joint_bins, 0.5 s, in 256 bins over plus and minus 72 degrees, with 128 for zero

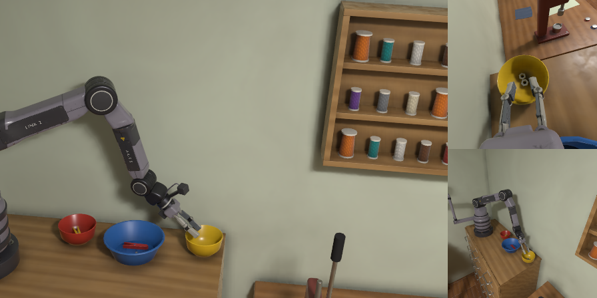R joints -20 64 99 31 -33 167, 565 145 73, 74 -3 -67, -3 -100 2, 27. Camera 715 -1311 1042, -5 90 -44, 100 8 5

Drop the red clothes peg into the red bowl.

122 107 163 138 140 118 75
